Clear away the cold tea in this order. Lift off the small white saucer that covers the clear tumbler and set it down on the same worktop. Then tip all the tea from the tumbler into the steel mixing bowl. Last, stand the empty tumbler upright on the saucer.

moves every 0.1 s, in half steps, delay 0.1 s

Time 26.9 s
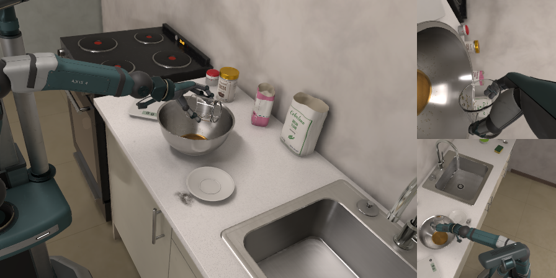C537 R514659494571569490544467584067t515507626i521590627m504590626e388613434

R507488487528518520500
R505484487528518520500
R505482487526520519500
R505480485528520518500t502532496i500480500
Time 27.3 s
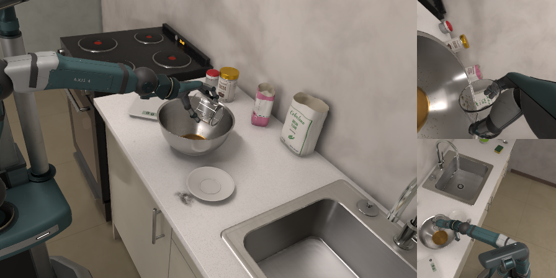C537 R515658492559581496560460570067t514507626i521589627m504590626e390613434

R505480482529520516500
R505478479529522516500
R505478476528522515500
R505480473529522513500
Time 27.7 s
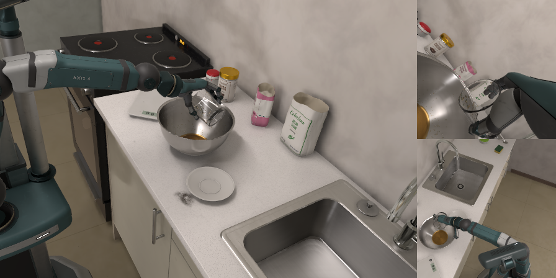C537 R515654489548588506574456551067t514507626i522589627m504590626e390613433

R505480470529522511500
R505480468529522511500
R506480466529524511500t503532496i499480500
R506482466529524511500
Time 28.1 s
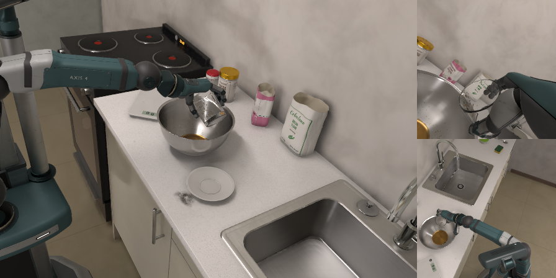C537 R516651484542589518584455529067t514507626i522589627m504590626e389612431

R508484465531524509500
R506488463530524508500
R507490461530524508500
R507494458530524508500
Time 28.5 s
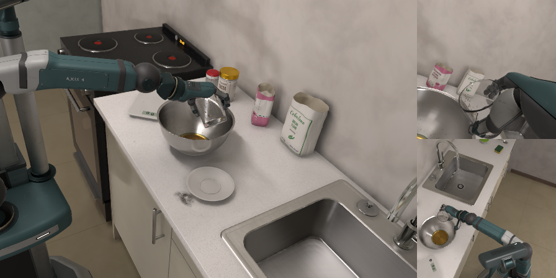C537 R518647477539586533591458501067t515507626i521589627m504590626e387612429

R508500456530524508500t504532496i499480500
R508508453530524508500
R508516451530524508500
R511528445528526506500
